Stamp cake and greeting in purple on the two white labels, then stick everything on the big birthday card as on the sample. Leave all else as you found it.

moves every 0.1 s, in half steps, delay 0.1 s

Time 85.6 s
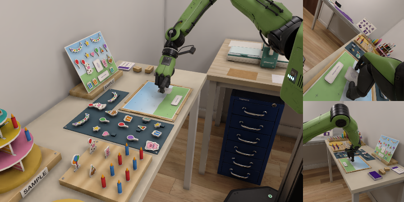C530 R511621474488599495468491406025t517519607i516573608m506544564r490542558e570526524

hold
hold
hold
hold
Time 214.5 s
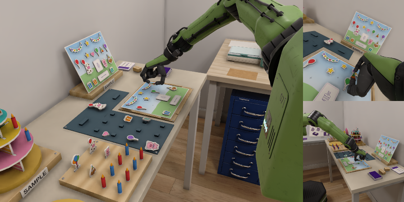C530 R501620491491598483406498534014t517527607i517566608m507545564r490543557e569532450

R515500512
R502500502500500498500
hold
hold
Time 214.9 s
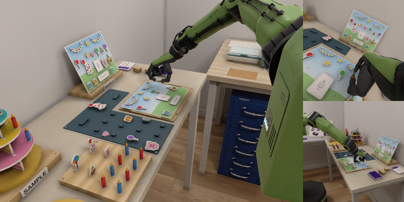C530 R506620495492598483406498534014t517527607i517566608m506545564r490543557e570533451

hold
hold
hold
R500506500
R500514500e502514500
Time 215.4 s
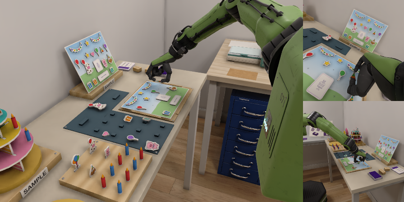C530 R505620495493598483406499534014t517527607i517566608m507545564r490543557e570533451

R500514500e502514500
hold
hold
hold
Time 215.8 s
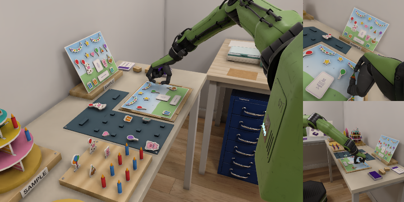C530 R505623495493598483406499534014t517527607i517566608m507545564r490543557e570536451

hold
hold
R498508498504502500500
R498518496506504501500
R498520496508504499500
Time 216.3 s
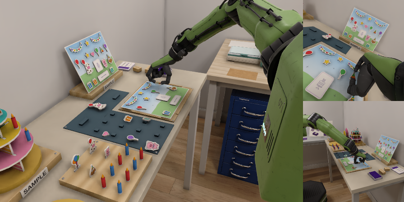C530 R505623495493598484406498534014t517527607i517566608m507545564r490543557e570536451

R500518498508504497500
R500514498506504497500
R500510500504504498500
R500508500
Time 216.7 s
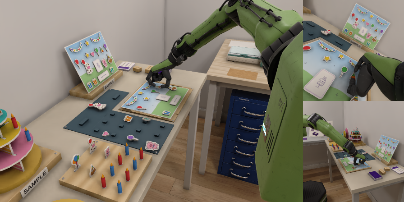C530 R505627495494599490407498537014t517527607i517566608m507545564r490543557e570536451

R500506500502502500500
hold
R500500498
R500502498
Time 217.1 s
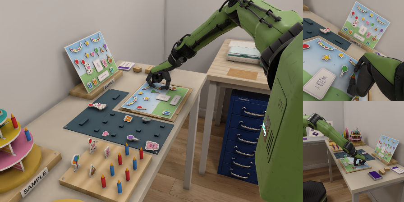C530 R505628495494599491408497538014t517527607i517566608m507545564r490543557e570536451

R500502500502502498500
hold
hold
hold
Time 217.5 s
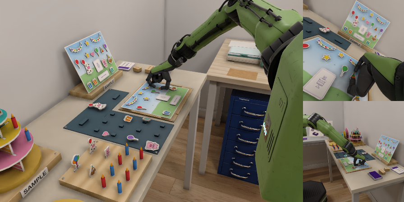C530 R505628495494600492408498539014t517527607i517565608m507545564r490543557e570536451

R500504500t499501499i500497499
Rt499500500i500499500
Rt500498500i500502500
Rt500497500i500503500
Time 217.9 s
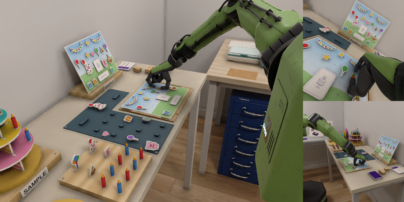C530 R505629495494600492408497539014t517527607i517565607m507545564r490543557e570536451

R500496500498498500500t500496500i500504500
R502488498494496501500t500498500
R504486496492494501500m500499502r500499502
R513488495490492501500t500501500m500499505r500499505
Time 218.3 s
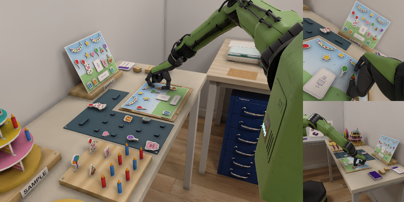C530 R505628495494599490407498538019t517523607i517569607m507545564r490543557e570536451

R523494491486490498500m500500506r500499505
R532498487484488496500m500500506r500499505
R525502491m500500505r500499504
R511504495496498498500
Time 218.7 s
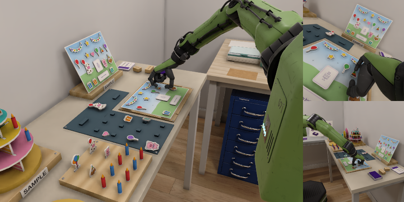C530 R510627493496598481405502531019t517524607i517570607m507544571r490541563e571537451

R500504496r500499502
R498504498500502498500
R498502500502502500500
R500502500
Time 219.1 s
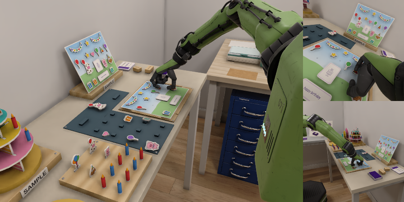C530 R511628492497598479405504531018t517524607i517570607m506544574r490540566e571538451

hold
R500502498m500500501
R500502500502500498500
R500502500
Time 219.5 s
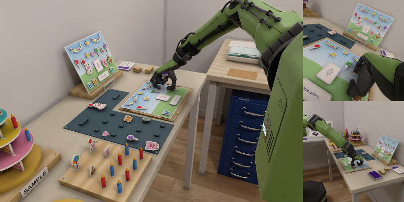C530 R511628492497598480405503531018t517524607i517569607m506544574r490540566e572538451

Ri499501501
R500502498500502500500
hold
hold
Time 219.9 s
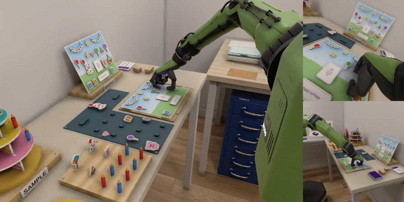C530 R511628492497598480405503531018t517524607i517569607m506544575r490540566e571538451

R500504500
hold
Ri499502502
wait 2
R500496500496498500500
R498486502494496501500
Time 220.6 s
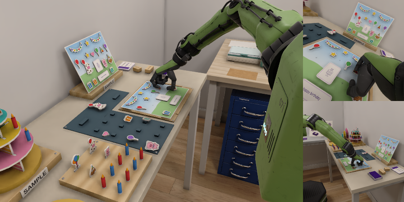C530 R511628492497598481405503532018t517524607i517569607m506544575r490540566e571537451

R496476500492494501500i499502501
R495468493490494503500i500500499
R481470468483494506500i500499499
R468478440477494509500
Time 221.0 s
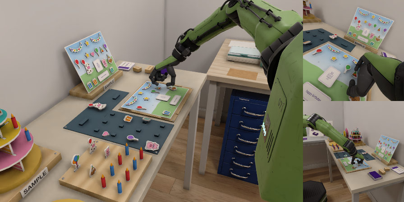C530 R510623491496596474404503528019t517524607i517571608m506544575r490540566e571537451

R459488419475494509500
R458494409475496511500
R463496403475498511500
R467496400475498511500
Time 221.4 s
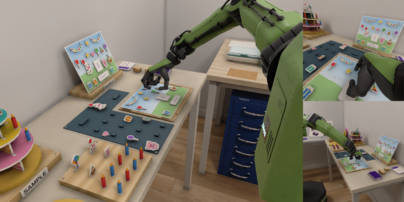C530 R501620473490590457403501524019t517524607i517570608m506544575r490540566e572536451

R471498398477498509500
R477502397477500509500
R483508398479502510500
R491510402481502508500
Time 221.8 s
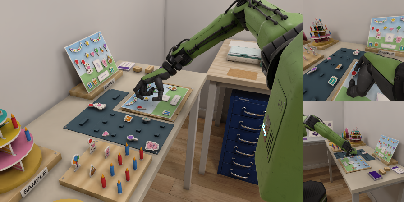C530 R495620451485580442403498523019t517524607i517570608m506544575r490540566e576538451

R495510419485502506500
R499508439489502505500
R500504468494500503500
hold
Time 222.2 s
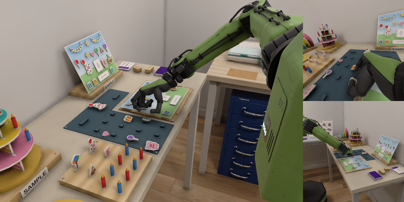C530 R493622435480573435403496525019t517524607i517570608m506544575r490540566e582544450

hold
R500500500
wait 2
R492492519505500494500i500499500
R483480542510500487500
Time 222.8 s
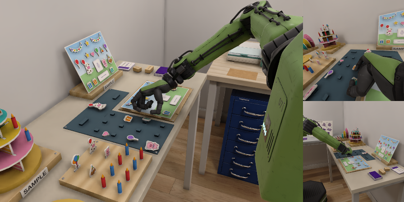C530 R493622435481573435403496525019t517524607i517570608m506544575r490540566e582544450

R473470561514500479500
R466464573517502474500
R463460578519502472500
R461460580521502472500
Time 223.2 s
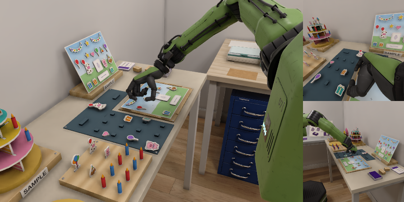C530 R488615449492582443404509526018t517524607i517569608m506544575r490540566e570532450

R461462578521502474500
R462466572519502476500
R467474557516502480500
R473480541514502485500
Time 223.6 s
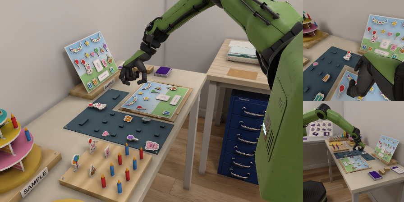C530 R481608466508589455407523529018t517524607i517569608m506544575r490540566e550521446

R485490523
R495496508
R500500500500500500500
hold
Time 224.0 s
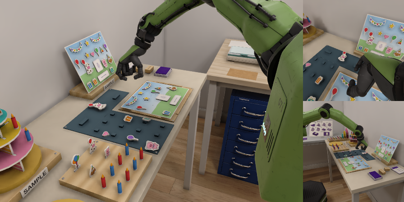C530 R479606470512590459408526531018t517524607i517569608m506544575r490540566e543520443

B500500501
B500500511
B500500528
B500500546
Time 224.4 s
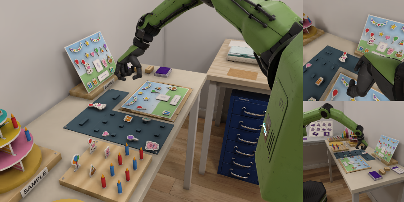C530 R476606468512590459408526529018t517524607i517569608m506544575r490540566e542520443

R494500497 B500500553
B500500549
B500500534
B500500515
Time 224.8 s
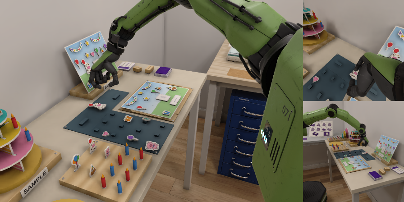C530 R455606451518591462405526516018t517524607i517569608m506544575r490540566e525520436

R504500504
hold
hold
hold
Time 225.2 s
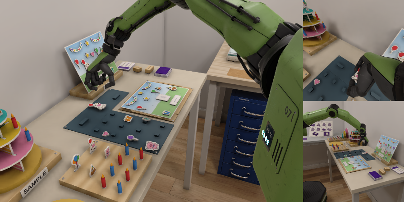C530 R454606450519591462405526515018t517524607i517569608m506544575r490540566e522520435

hold
R500498500500500500500
R500490500e500490500
R500474500e500474500
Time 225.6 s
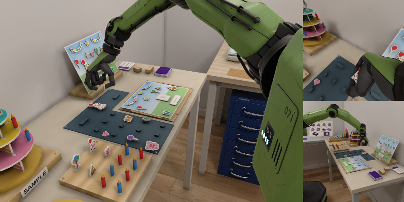C530 R454606451519590462405526515018t517524607i517569608m506544575r490540566e522520435

R500458498e500460500
R502448498e502454500
R502444498e502452500
R500446500e502452500
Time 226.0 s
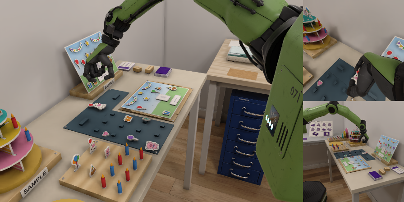C530 R454597450519590461405526515018t517524607i517569608m506544575r490540566e522512435

R500452498e500454500
R502454498e500456500
R502456498e500456500
R502464498e500458500
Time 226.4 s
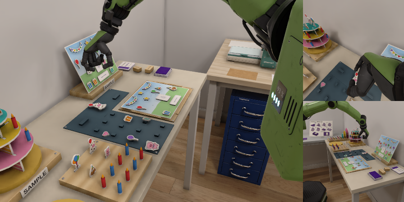C530 R454586450519590461404526514018t517524607i517569608m506544575r490540566e522502435

R502480498e500472500
R500494500
hold
hold
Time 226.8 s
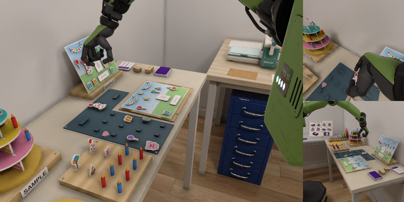C530 R455583450519591462405526515018t517524607i517569608m506544575r490540566e522496435

hold
R502502498i500501500
R519518496496500504500t500497500i500503500
R539538492491502507500
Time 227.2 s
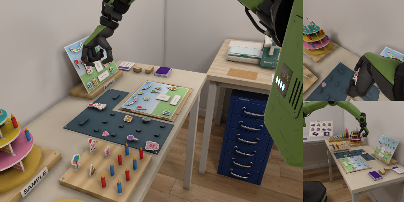C530 R455583450518591462405526515018t517524607i517570608m506544575r490540566e522496435

R558558486487504511500
R570568482486504515500
R575574476486504517500
R575574474486506515500
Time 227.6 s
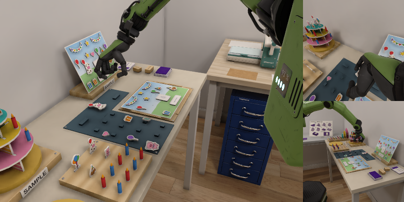C530 R467596447509588454403519516022t517521607i517572608m506544575r490540566e534502442

R576574472486506515500
R576572472486506515500t499500500
R576570470486506515500
R570566472488508515500
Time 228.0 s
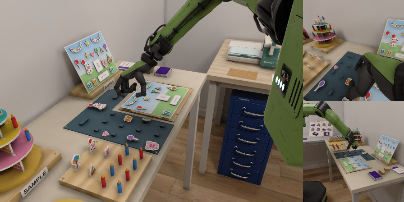C530 R483611441498584445402509519022t517521607i517572608m506544575r490540566e554517448

R557556474491506511500
R542542481495504508500
R523522489498502504500
R509506495
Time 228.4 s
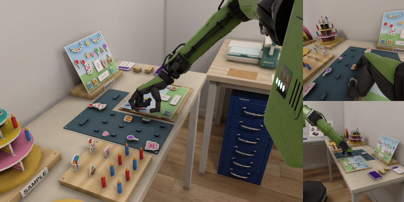C530 R493622436489580441403503522022t516521607i517572608m506544575r490540566e570531448

hold
hold
R500500500496504504500
R502502500491506507500
